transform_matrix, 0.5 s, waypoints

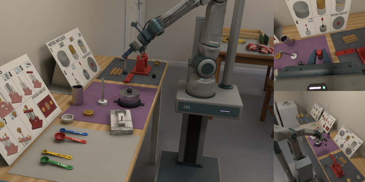R 160 -410 201, -11 -69 -72, -99 15 0, 20. Base. Camera 1668 -102 651, -91 -14 -39, -17 98 4
matrix: -0.103 -0.989 -0.105 0.160 -0.713 0.147 -0.686 -0.410 0.694 0.004 -0.720 0.201; gripper: 0.020
base: 0.000 0.000 0.000

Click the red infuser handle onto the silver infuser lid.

matrix: 0.099 -0.990 0.098 0.291 -0.717 -0.140 -0.683 -0.362 0.690 -0.002 -0.723 0.216; gripper: 0.001
